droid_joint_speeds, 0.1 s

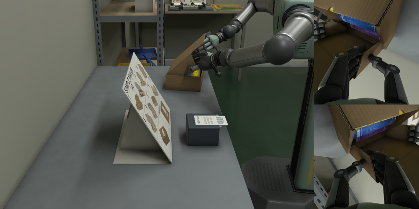R joints 83 74 -114 138 8 -28 12, 521 -128 139, 74 57 -36, -41 80 44, 0, tips 0 -9 142, 23 7 145, 0 8 145, -23 10 147. L joints 81 73 -113 137 8 -28 11, 522 118 136, 73 -58 -36, 42 80 -43, 3, tips 0 12 143, 23 -8 146, 0 -9 146, -23 -12 146. Torso joints 653. Base. Camera 391 1701 624, 17 -90 -40, -98 -18 -1

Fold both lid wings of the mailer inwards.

[0.00, 0.00, 0.00, 0.00, 0.00, 0.00, 0.00, 1.00, 0.000, 0.000, 0.000, 0.000, 0.016, 0.001, 0.000, 0.000, 0.000, 0.000, 0.017, 0.005, 0.02, 0.00, 0.01, 0.00, -0.02, 0.00, 0.02, 0.97, 0.000, 0.022, 0.013, 0.000, 0.000, 0.000, 0.000, -0.024, 0.007, 0.000, -0.025, 0.010, 0.000, 0.000, 0.000, 0.00]
